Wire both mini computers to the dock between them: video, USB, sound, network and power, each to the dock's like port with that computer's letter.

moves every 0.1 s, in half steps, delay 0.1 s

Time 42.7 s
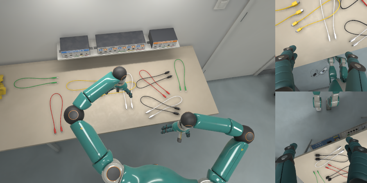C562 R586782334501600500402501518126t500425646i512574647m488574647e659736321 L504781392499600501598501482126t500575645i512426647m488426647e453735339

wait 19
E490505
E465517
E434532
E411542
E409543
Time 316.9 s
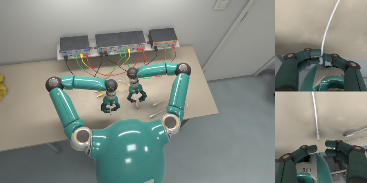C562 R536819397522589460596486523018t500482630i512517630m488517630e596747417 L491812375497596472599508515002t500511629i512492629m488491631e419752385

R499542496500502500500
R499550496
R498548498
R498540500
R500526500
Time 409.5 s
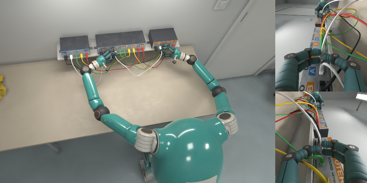C562 R572786484404491526509400499002t500489630i512508629m488509630e676805414 L496784469578500563499600502002t500511630i512493630m488491631e480796365

R498502528
R498502528 L494504525
R499502531 L494504527
L496504528
hold
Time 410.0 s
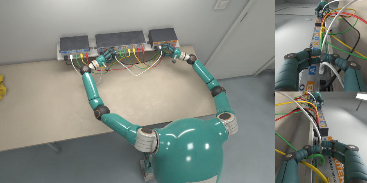C562 R572786485404491526509400499002t500489630i512508629m488509630e675805414 L496784470578500563499600502002t500511630i512493630m488492631e480795366

hold
hold
L497506522
R502504529 L496506518
R504504521e503488507 L497506512e499492504
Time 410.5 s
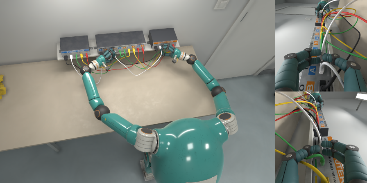C562 R572786485404491526509400499002t500489630i512508629m488509630e675805414 L496784470577500563499600502002t500511630i512493630m488492631e480796366

R503504515e507490504 L501506506e497494497
R503504513e502494502 L501506504
Re495498503
hold
Lt500475478m500523484
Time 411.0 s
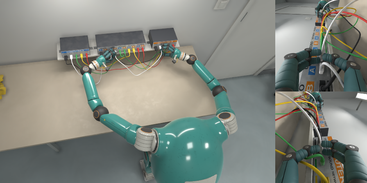C562 R572786485404491527509400499002t500489630i512508629m488509631e677805415 L496784470577499564499600502002t500511630i512493630m488492631e479796364

hold
R504504511 L501504504
R504504509 L502504502
R505504505 L500504500
R505504503 L500504498
hold
L502504498
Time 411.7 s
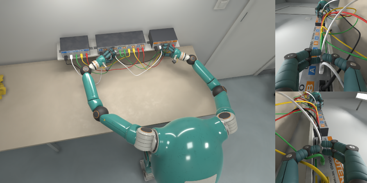C562 R572786485404491527509400499002t500489630i512508630m488509631e677805414 L496784470577499564499600502002t500511630i512493630m488491632e479796364

hold
hold
R500500502500500500500
hold
hold
hold
